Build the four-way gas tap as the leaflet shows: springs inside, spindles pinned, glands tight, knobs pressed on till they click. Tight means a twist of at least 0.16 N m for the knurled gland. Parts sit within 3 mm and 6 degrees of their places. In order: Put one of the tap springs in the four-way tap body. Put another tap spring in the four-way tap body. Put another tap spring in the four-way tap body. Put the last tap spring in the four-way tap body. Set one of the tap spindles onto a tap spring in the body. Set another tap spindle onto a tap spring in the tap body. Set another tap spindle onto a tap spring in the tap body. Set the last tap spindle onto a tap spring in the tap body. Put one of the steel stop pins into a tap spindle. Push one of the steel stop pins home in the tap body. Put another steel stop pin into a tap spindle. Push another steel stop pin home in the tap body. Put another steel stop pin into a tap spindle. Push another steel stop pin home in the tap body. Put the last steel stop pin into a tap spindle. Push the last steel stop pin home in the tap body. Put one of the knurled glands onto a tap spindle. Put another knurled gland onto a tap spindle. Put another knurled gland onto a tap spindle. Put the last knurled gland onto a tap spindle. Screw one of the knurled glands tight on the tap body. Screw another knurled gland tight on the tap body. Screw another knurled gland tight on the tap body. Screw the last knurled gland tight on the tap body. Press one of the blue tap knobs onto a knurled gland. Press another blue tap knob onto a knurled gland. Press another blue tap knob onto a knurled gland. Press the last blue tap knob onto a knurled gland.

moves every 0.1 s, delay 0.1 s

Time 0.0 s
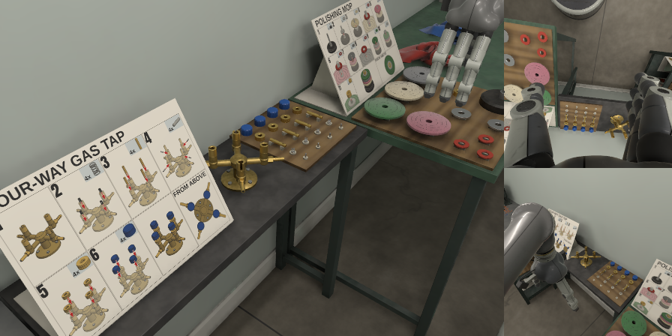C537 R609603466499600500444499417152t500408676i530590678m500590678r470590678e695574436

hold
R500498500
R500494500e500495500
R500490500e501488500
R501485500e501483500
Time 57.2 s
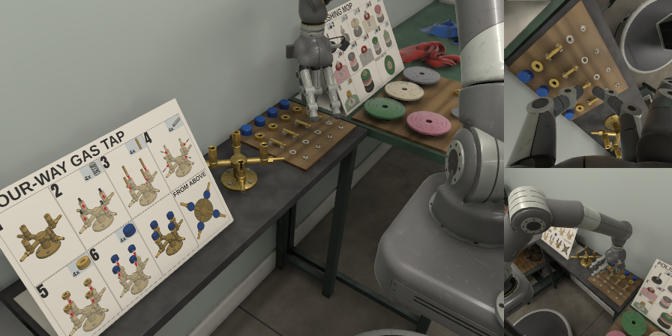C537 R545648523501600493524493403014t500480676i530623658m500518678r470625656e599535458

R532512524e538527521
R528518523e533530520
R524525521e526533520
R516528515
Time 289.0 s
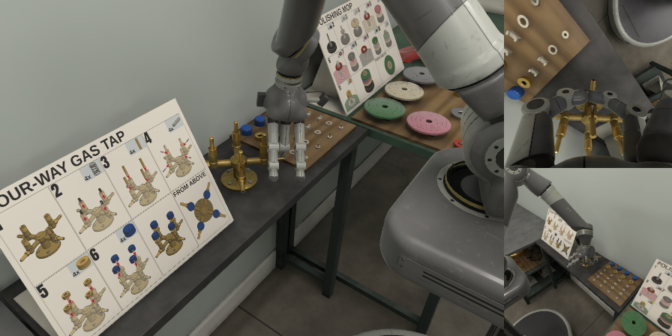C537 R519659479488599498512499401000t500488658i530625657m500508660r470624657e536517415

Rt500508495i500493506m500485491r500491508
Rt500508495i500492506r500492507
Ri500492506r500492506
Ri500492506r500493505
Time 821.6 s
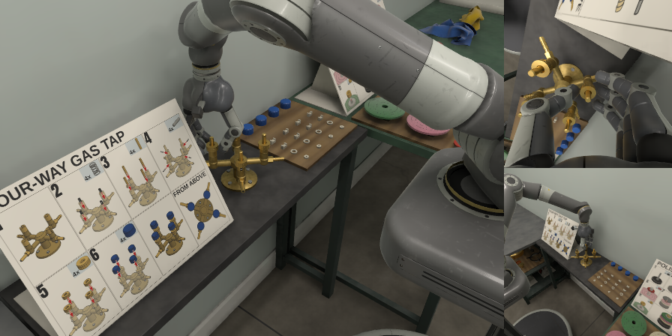C537 R480650473500600501402500522035t500470676i530523677m500529678r470523677e513539389

Ri500504501r500504501
hold
R500500501499494500500
R499500501498486501500i500501500r500501500
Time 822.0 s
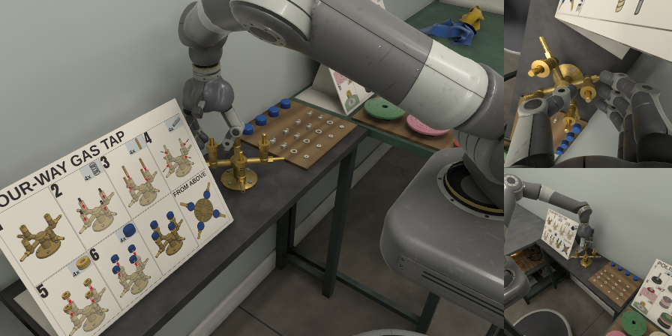C537 R480650473500600501402500520037t500469676i530529678m500529678r470529678e513539390

R499501501496475501500
R500501501495464501500
R500501502495459503500
R500501501496459503500
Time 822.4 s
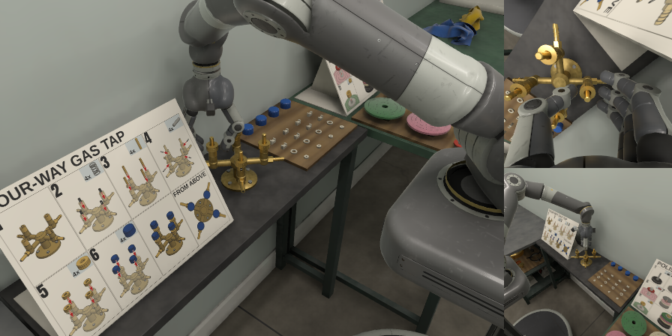C537 R479650473499600494403498476037t500469676i530529678m500529678r470529678e514538396

R500500500498459503500
R500500500499459504500
R500500500499458504500
R501500501500458504500
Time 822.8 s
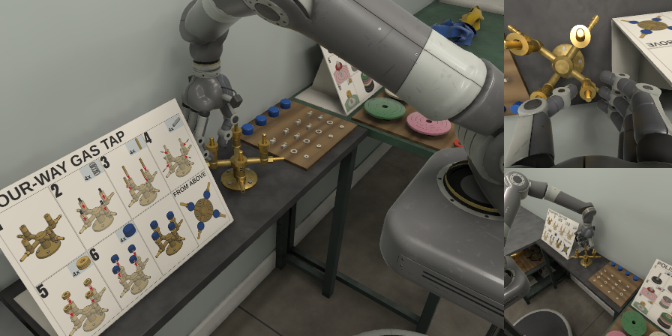C537 R479650473499600490437492422037t500469676i530529678m500529678r470530678e515536400

R500500500500459504500
R500500499500459504500
R500500500500459505500
R501500501500459504500
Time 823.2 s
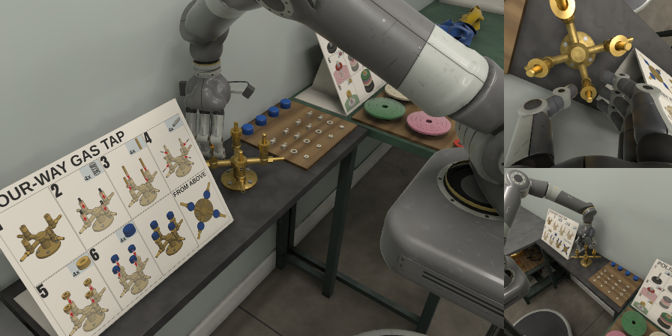C537 R479651473499599490498490401037t500469676i530529678m500529678r470530678e517534402

R501500500501459504500
R500500499501458504500
R501499499502458503500
R501498500504459503500
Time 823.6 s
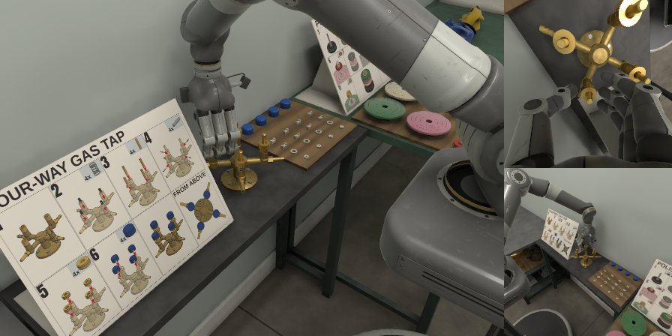C537 R480651473500600490559492420037t500469676i530529678m500529678r470530678e519531403

R500498498505459503500
R500498498505458502500
R500498500504458501500
R500499500502459500500
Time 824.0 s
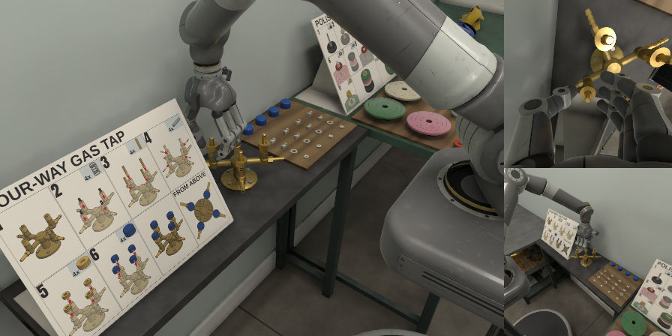C537 R480650472500600497596499472037t500469676i530529678m500529678r470530678e522527402

R500499500501468500500
R500500500501478500500t500502500i500498500m500497500r500498500
R501500500500488500500t500511500i500490500m500489500r500489500
Rt500512500i500489500m500488500r500488500
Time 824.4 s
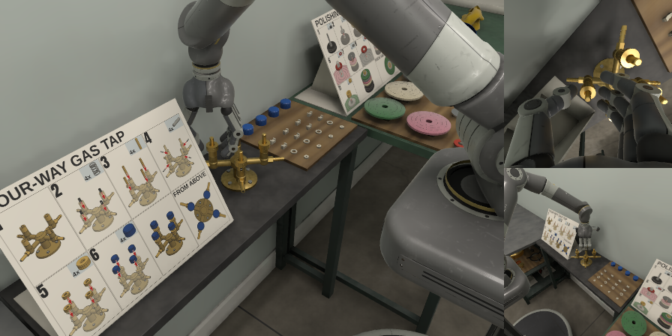C537 R480650473501600499599499516036t500469676i530529678m500528678r470529678e523526403

R500500500t500502500i500499500m500498500r500499500
Rt500503498i500501499m500500498r500501499
Rt500507497i500501499m500497498r500501499
Rt500508497i500498499m500496498
